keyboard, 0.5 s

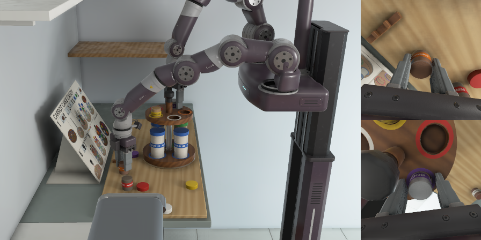R -19 579 1612, 0 100 0, -72 0 70, 52. L -200 755 1418, 0 100 0, 72 0 -70, 37. Base. Camera 798, 0 37 93, 100 -1 0

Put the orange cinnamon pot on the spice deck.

R> r26 w1 L> a1 r26 x36
